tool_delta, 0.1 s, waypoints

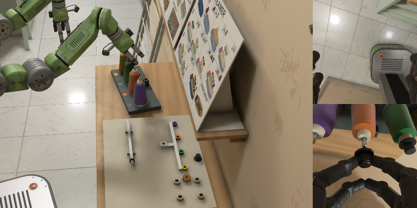R -64 947 1530, 51 82 27, -46 -1 89, 12, tips 18 -14 147, 18 14 147, -18 6 143, -18 -6 143. L -423 1017 1823, 0 100 0, 38 0 -92, 126, tips 18 74 147, 18 -74 147, -18 -74 147, -18 74 147. Base. Camera 1144, 1 61 79, 100 -1 0

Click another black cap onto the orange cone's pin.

R504499505497496502488t500511496i500483493m500494497r500507497 L500501500500500500500 B500500500
